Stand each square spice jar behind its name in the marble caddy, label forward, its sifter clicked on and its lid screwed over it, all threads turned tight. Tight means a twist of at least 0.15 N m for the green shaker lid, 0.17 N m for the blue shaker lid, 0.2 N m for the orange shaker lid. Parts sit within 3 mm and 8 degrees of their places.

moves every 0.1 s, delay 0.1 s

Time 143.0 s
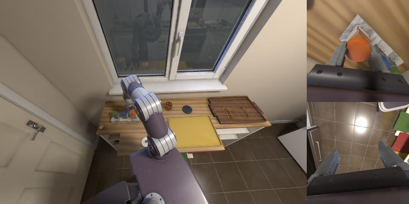C552 R617672147500600500461499592094e587556169 L454700379500600501410501456053e474585345 E567552

L500499499500555502500
L500499499501556502500
L500500499500555502500
L500500500500555502500
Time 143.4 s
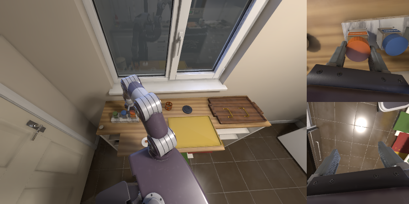C552 R617672147500600500461499592094e587556170 L454700379500600501406500535053e474585345 E567552

L500500500500555501500
L500500499501555501500
L500499499501555501500
L500499499501555501500
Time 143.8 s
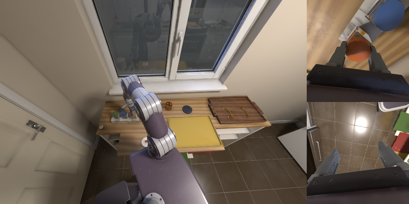C552 R617672147500600500461499592094e587556170 L454700379500600500461500592053e474585345 E567552

L500500500501555501500
L499500500501555501500
L499499500501550501500
L499499500501542501500
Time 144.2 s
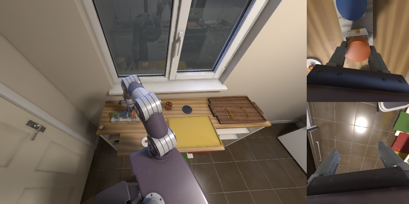C552 R617672147500600501461499592094e587556170 L454700378500600500538500592054e474585345 E567552

L500500500500530501500
L501500499500514500500
hold
hold
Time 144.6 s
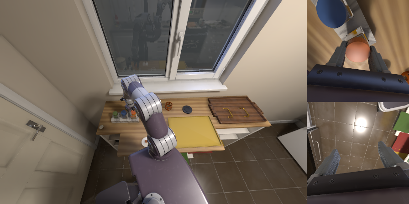C552 R617672147500600500461499592094e587556169 L454700378499600501566500575053e474585345 E567552

L500499499500502500515
hold
hold
hold
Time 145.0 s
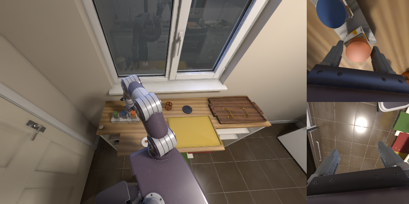C552 R617672147500600500461499592094e587556170 L454700378499600501567500575068e474585345 E567552

hold
L501500500
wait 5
L501499499
hold
hold
hold
L501490500
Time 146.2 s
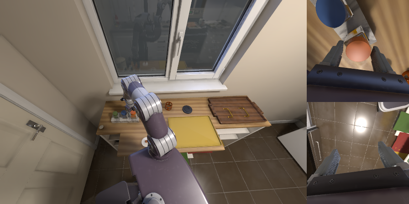C552 R617672147500600500461499592094e587556170 L454700378499600501567500574068e474585345 E567552

L501479500
L501469498
L503464495500500499526
L506461491
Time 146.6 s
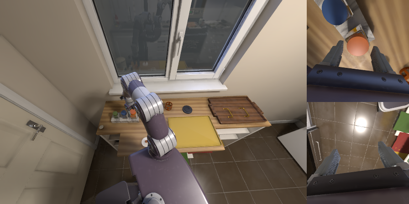C552 R617672147500600500461499592094e587556169 L455693378499600501567500574068e475579343 E567552

L508464486
L508473486
L507482488
L505492493
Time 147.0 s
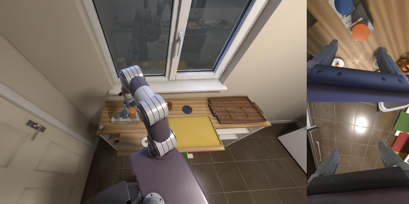C552 R617672147500600500461499592094e587556170 L457678374499600502567499574094e479567336 E567552

hold
L500500500
hold
hold
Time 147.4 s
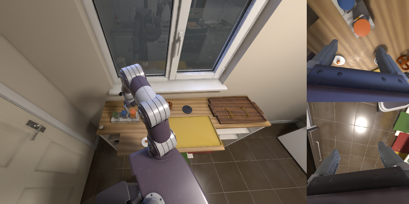C552 R617672147500600500461499592094e587556170 L458676372500600501567499574094e480565335 E567552

hold
hold
hold
hold
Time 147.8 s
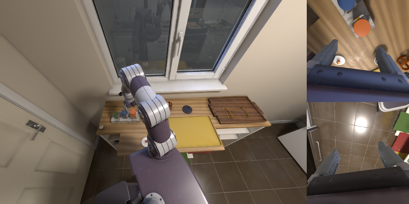C552 R617672147500600501461499592094e587556170 L458676372500600501567499574094e480565335 E567552

hold
hold
hold
hold
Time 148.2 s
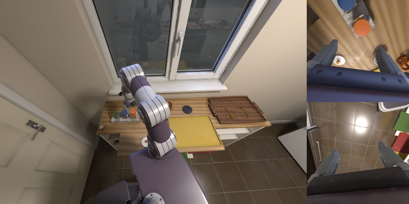C552 R617672147500600500461499592094e587556170 L458676372500600501567499574094e480565335 E567552

done
